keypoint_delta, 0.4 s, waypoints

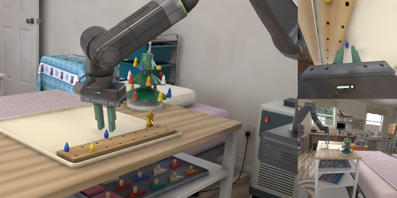R -92 311 1022, 10 97 23, -92 0 40, 22. Base. Camera 1158, 1 22 97, 100 -6 0

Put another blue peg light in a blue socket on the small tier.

R501513500486500506511500495 B500500500
